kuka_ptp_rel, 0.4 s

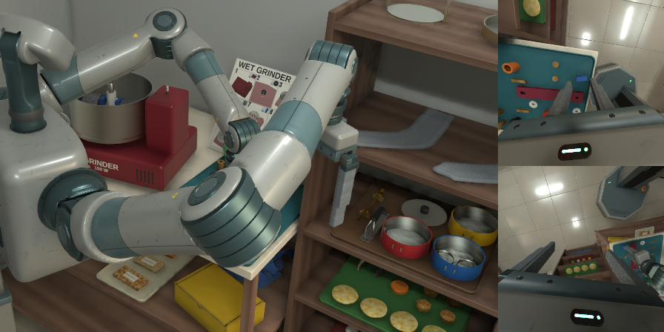R joints -2 122 29 108 -51 102 -149, 400 -452 385, 0 0 -100, 0 100 0, 128. L joints 114 -5 -113 98 -67 64 41, 480 -138 79, -1 1 -100, -79 -61 0, 46. Torso joints 625. Base. Camera -260 -1080 1012, 54 66 -53, 80 -60 7

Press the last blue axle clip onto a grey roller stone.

L: PTP_REL {A1 -0.13, A2 -0.16, A3 0.03, A4 -0.23, A5 -0.04, A6 0.08, A7 -0.02}
